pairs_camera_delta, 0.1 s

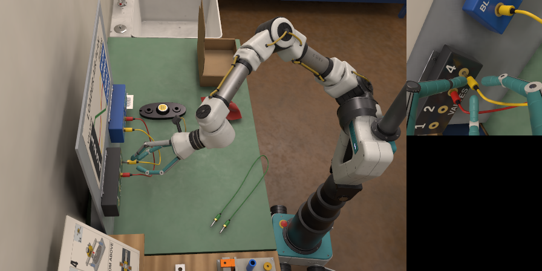R -209 82 1232, -88 32 34, 47 49 73, 27, tips 0 -20 200, 17 10 199, -17 10 199. Camera 1314, 7 -58 -81

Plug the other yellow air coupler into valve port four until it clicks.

position x=+0 y=+0 z=+0 grip=-10 thumb thumb_x=+0 thumb_y=+0 thumb_z=-1 index index_x=-11 index_y=-7 index_z=-1 middle middle_x=+11 middle_y=-6 middle_z=-1
